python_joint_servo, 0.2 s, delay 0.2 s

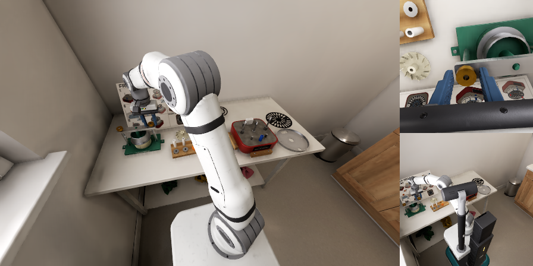R joints -27 25 89 0 66 -149, 557 253 153, 0 0 -100, 7 100 0, 38. Torso joints 395. Base. Head -14 46. Camera 2 131 608, 68 -17 -72, -24 -97 0
arm.servo_j([-0.471, 0.440, 1.545, -0.003, 1.160, -2.598])
arm.gripper.move(0.038)
torso.move(0.395)
base.move(0.000, 0.000, 0.000)
head.move(-0.243, 0.802)

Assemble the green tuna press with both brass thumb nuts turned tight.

arm.servo_j([-0.471, 0.440, 1.547, -0.002, 1.158, -2.603])
arm.gripper.move(0.016)
